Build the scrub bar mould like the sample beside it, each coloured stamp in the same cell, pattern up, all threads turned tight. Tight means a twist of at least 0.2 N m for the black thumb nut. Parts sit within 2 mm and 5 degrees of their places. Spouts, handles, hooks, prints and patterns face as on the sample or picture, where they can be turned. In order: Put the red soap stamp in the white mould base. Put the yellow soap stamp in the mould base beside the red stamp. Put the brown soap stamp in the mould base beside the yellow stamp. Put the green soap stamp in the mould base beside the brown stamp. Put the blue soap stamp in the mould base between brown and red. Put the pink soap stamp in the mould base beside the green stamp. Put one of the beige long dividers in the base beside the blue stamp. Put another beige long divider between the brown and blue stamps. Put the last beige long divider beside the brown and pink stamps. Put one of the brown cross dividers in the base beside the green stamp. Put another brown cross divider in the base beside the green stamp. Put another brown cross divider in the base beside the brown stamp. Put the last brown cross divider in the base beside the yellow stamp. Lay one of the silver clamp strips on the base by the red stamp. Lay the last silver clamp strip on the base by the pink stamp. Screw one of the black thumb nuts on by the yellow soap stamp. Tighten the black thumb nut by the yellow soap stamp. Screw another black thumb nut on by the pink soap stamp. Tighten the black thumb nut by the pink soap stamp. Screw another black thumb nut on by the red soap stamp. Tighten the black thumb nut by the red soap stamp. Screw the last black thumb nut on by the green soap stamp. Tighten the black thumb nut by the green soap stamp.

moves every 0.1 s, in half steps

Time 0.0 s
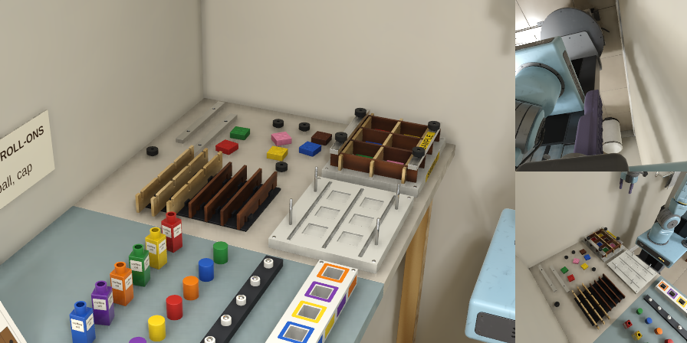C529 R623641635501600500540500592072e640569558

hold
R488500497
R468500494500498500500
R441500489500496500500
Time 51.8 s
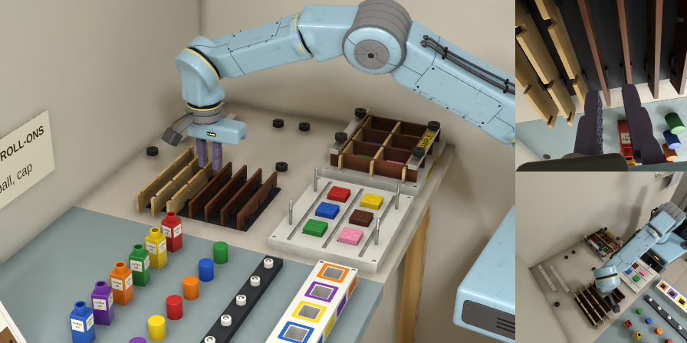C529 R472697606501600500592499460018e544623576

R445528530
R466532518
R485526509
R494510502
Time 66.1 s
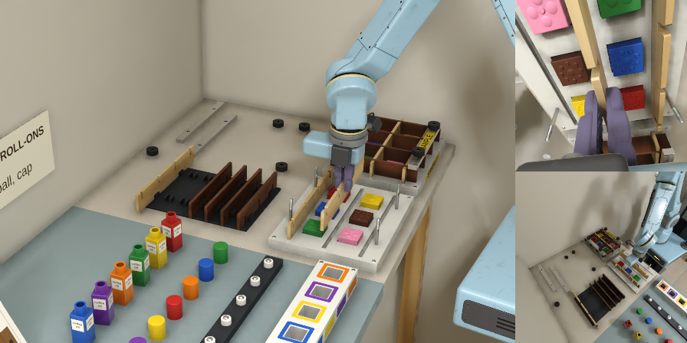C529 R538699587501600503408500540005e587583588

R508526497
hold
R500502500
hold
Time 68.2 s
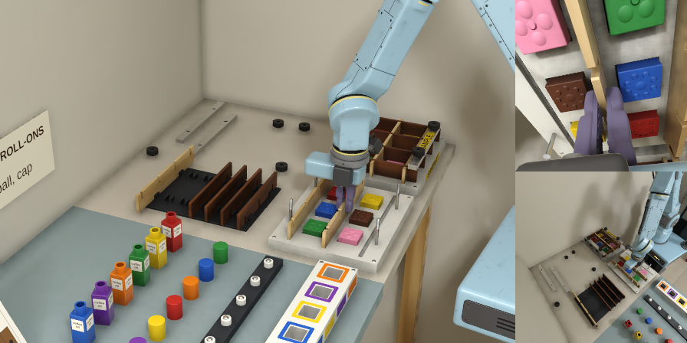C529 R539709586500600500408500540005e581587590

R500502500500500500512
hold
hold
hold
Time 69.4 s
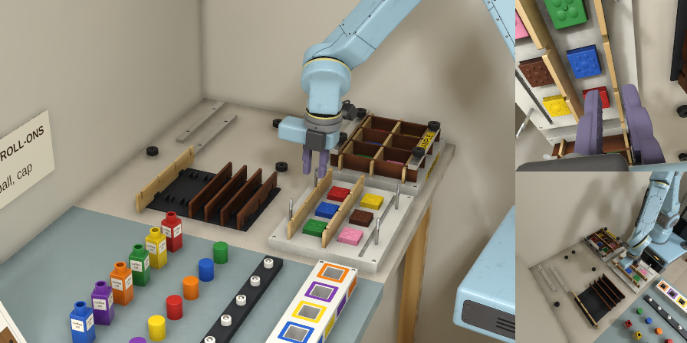C529 R524694593498600501408498540018e585585592

R403500544502500506500
R401502546502500506500
R403502544
R402500543502500506500
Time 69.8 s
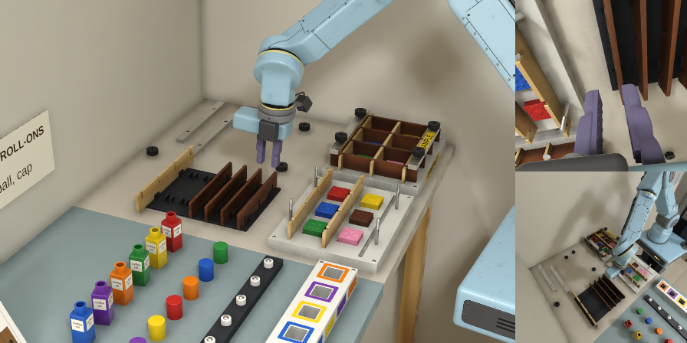C529 R502694603495600502408494540018e574595598

R403500544502500506500
R401500546502500506500
R403502544502500506500
R402502543502500506500
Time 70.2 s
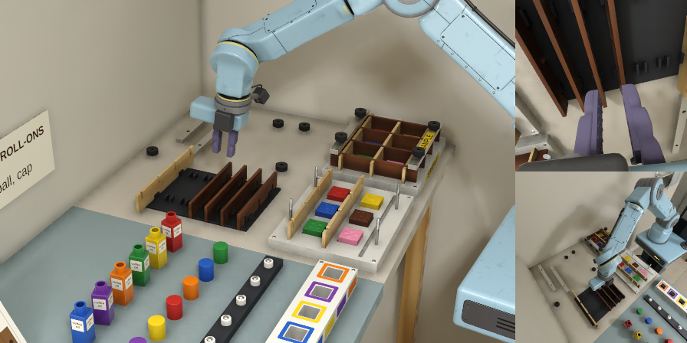C529 R481694613491600504409490540018e562608601

R408500541504500505500
R418500538504500505500
R427500533
R439518526501498504500
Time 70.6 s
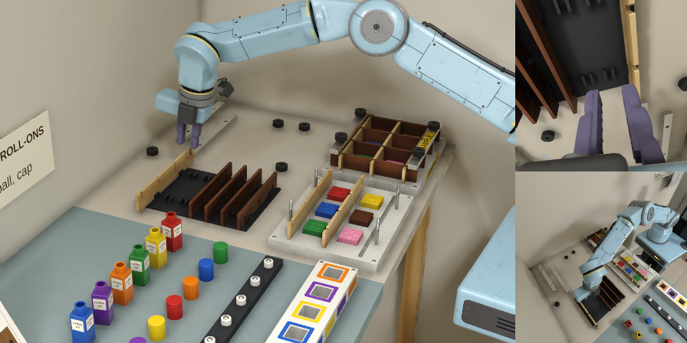C529 R464694621488599505409487539018e550626601

R451540522
R471546515
R486542505501502502500
R497526500
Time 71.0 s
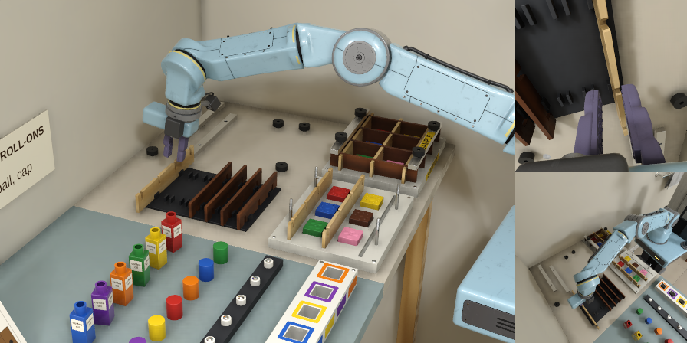C529 R459704623487599506409486539018e544639601

hold
hold
hold
R490506490
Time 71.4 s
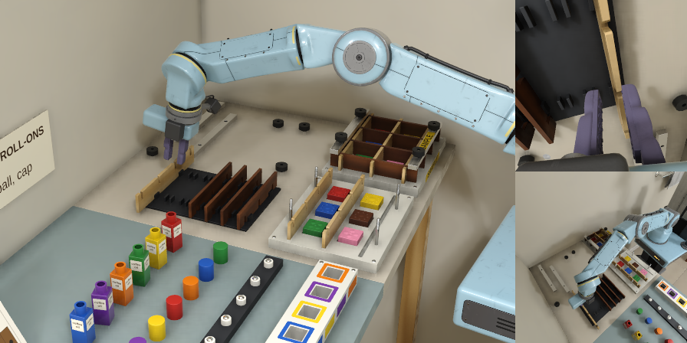C529 R459704623487599506409485539018e544639601

R480512480
R480522480
R487526493502500499500
R491526502
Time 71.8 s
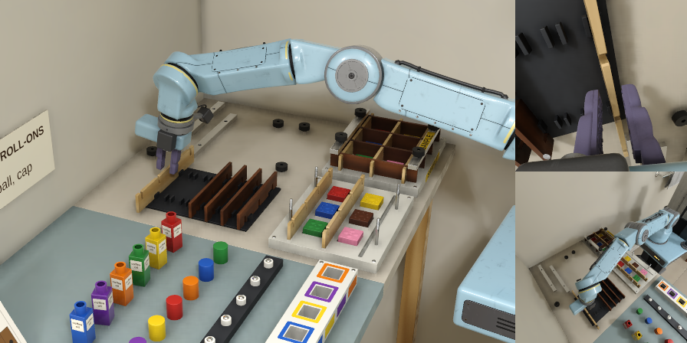C529 R455709620487599507409486539018e541646598

R493524500
hold
R500504500
R500500500
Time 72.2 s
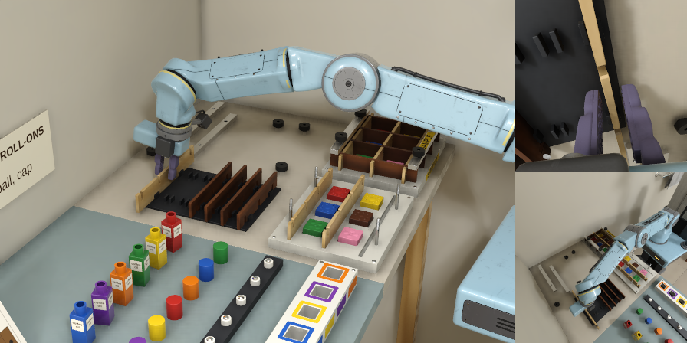C529 R454711620487599507409486539018e540650598

R500500500500500500482
hold
hold
hold
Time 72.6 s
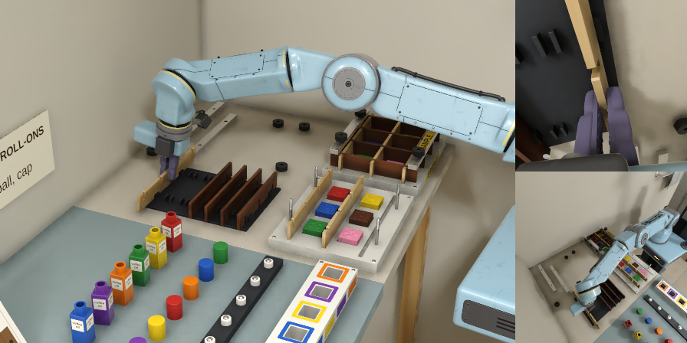C529 R454711620487599507409486539005e540650597

hold
hold
R502490499
R503472498
R509448495
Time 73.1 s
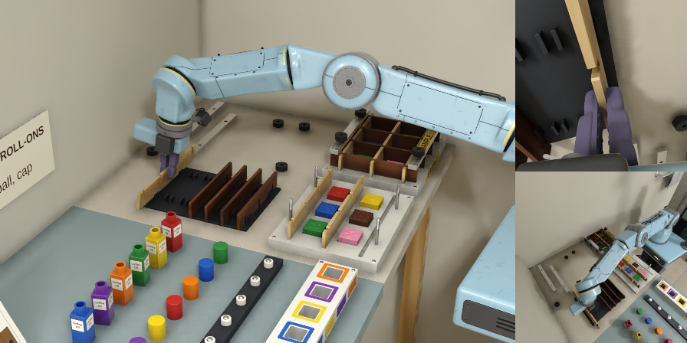C529 R455709620488599507409486539005e540648597

R520428493
R535426486
R550442479499500498500
R557462476
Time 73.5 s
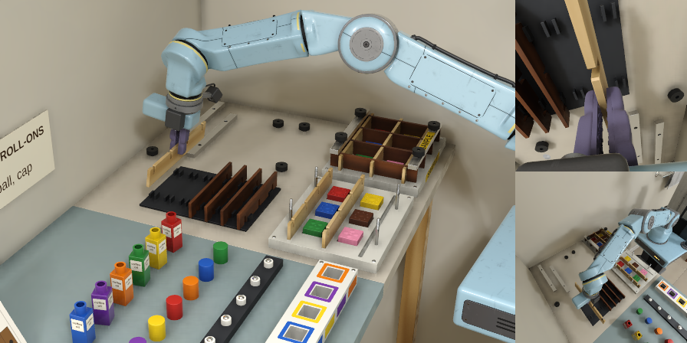C529 R462695617488599507409486539005e547629598

R569472475499500496500
R581478468
R589486465499500496500
R595494463498500494500e561426501
